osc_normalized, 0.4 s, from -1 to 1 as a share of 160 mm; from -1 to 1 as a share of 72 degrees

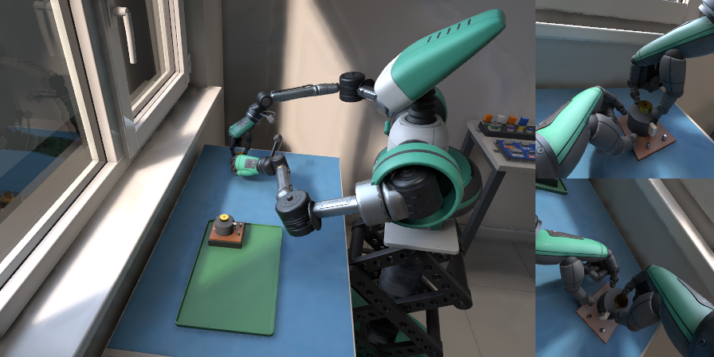R 622 -216 58, 0 -2 -100, 73 68 -1, 17, tips 15 25 124, 15 69 125, 7 43 69, -10 40 62, -21 39 57. L 604 -181 25, 41 -60 -69, -91 -33 -25, 24, tips 16 -20 123, 15 -74 126, 6 -44 74, -10 -40 66, -21 -39 60. Base. Camera 194 963 835, 21 -79 -58, -96 -29 4

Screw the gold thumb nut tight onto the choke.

[0.003, 0.003, 0.004, -0.006, 0.004, 0.491, 0.64, 0.000, 0.000, 0.000, 0.000, 0.000, 0.000, -0.006, 0.000, 0.010, 0.002, 0.000, 0.009, -0.003, -0.001, 0.013, 0.000, 0.000, 0.000, 0.000, 0.000, 0.000, 0.22, 0.000, 0.000, 0.000, 0.000, 0.000, 0.000, 0.000, 0.000, 0.000, 0.000, 0.000, 0.000, 0.000, 0.000, 0.000, 0.000, 0.000, 0.000]
